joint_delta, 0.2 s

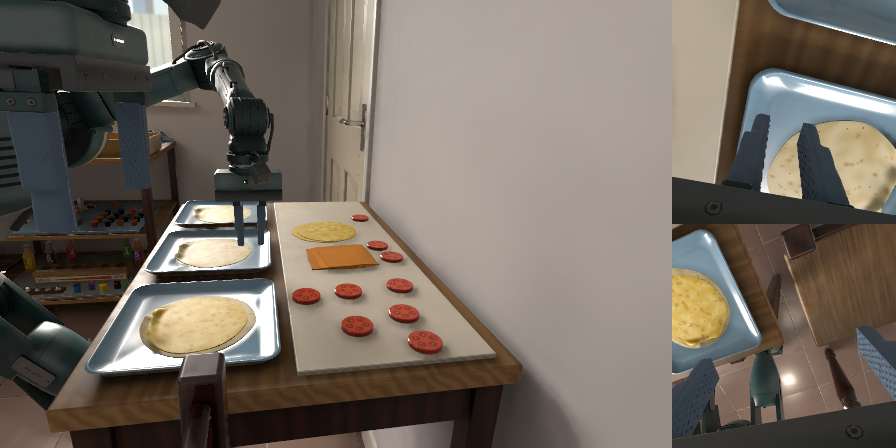R joints 134 60 -106 107 -63 105 -133, 384 -290 233, -1 0 -100, 0 -100 0, 110. L joints 115 25 -116 103 110 -71 -12, 433 82 59, 0 -1 -100, -99 -14 0, 24. Torso joints 266. Base. Camera 546 -599 310, 5 95 -31, 100 -4 3

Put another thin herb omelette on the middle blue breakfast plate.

R500500500501500500500500 L493565491479486477424500 B500500500
